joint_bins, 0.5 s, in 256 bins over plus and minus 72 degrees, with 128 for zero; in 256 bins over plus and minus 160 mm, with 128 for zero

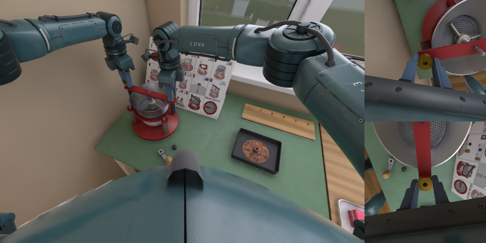R joints 91 -5 -105 51 -80 79 -23, 541 44 215, -1 -1 -100, 98 -21 0, 27. L joints 93 23 -110 50 104 -77 159, 615 229 214, 0 1 -100, -72 -69 0, 29. Torso joints 484. Base. Head 1 53. Camera 104 1 624, 61 1 -79, 1 -100 0

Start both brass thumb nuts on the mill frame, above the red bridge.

127 128 127 127 128 127 138 48 126 128 129 127 127 129 118 42 128 128 128 128 128 128
